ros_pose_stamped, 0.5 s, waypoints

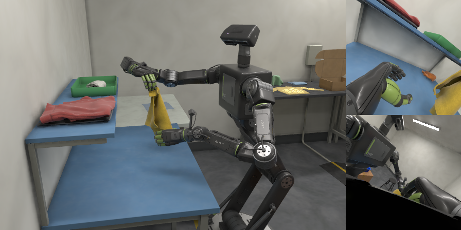R 482 -140 1195, -26 40 -88, -48 73 48, 3, tips 18 41 123, 21 60 125, 4 57 124, -13 54 122, -28 56 109. L 465 74 1013, 17 -91 -37, -99 -16 -5, 52, tips 15 -13 124, 21 -80 126, 4 -81 125, -12 -81 122, -28 -83 109. Base. Camera 719 1440 1574, -20 -93 -31, -98 22 -1
right_pose: {position: {x: 0.4817, y: -0.1399, z: 1.1950}, orientation: {x: 0.277, y: -0.928, z: -0.236, w: 0.072}}
right_gripper: {position: 0.0026}
right_thumb: {thumb_x: 0.0182, thumb_y: 0.0408, thumb_z: 0.1227}
right_index: {index_x: 0.0207, index_y: 0.0601, index_z: 0.1254}
right_middle: {middle_x: 0.0040, middle_y: 0.0567, middle_z: 0.1240}
right_ring: {ring_x: -0.0128, ring_y: 0.0538, ring_z: 0.1218}
right_little: {little_x: -0.0277, little_y: 0.0560, little_z: 0.1094}
left_pose: {position: {x: 0.4648, y: 0.0737, z: 1.0134}, orientation: {x: 0.622, y: -0.546, z: 0.441, w: 0.347}}
left_gripper: {position: 0.0521}
left_thumb: {thumb_x: 0.0150, thumb_y: -0.0134, thumb_z: 0.1244}
left_index: {index_x: 0.0209, index_y: -0.0805, index_z: 0.1259}
left_middle: {middle_x: 0.0042, middle_y: -0.0807, middle_z: 0.1254}
left_ring: {ring_x: -0.0122, ring_y: -0.0815, ring_z: 0.1219}
left_little: {little_x: -0.0278, little_y: -0.0832, little_z: 0.1089}
base: {forward: 0.0000, left: 0.0000, turn_left: 0.000}

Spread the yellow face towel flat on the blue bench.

right_pose: {position: {x: 0.4810, y: -0.1430, z: 1.1950}, orientation: {x: 0.310, y: -0.919, z: -0.230, w: 0.080}}
right_gripper: {position: 0.0000}
right_thumb: {thumb_x: 0.0162, thumb_y: 0.0485, thumb_z: 0.1198}
right_index: {index_x: 0.0211, index_y: 0.0532, index_z: 0.1230}
right_middle: {middle_x: 0.0040, middle_y: 0.0559, middle_z: 0.1238}
right_little: {little_x: -0.0276, little_y: 0.0560, little_z: 0.1094}
left_pose: {position: {x: 0.4638, y: 0.0677, z: 1.0148}, orientation: {x: 0.632, y: -0.522, z: 0.442, w: 0.364}}
left_gripper: {position: 0.0520}
left_thumb: {thumb_x: 0.0151, thumb_y: -0.0136, thumb_z: 0.1244}
left_index: {index_x: 0.0209, index_y: -0.0804, index_z: 0.1249}
left_middle: {middle_x: 0.0042, middle_y: -0.0805, middle_z: 0.1254}
left_ring: {ring_x: -0.0122, ring_y: -0.0809, ring_z: 0.1218}
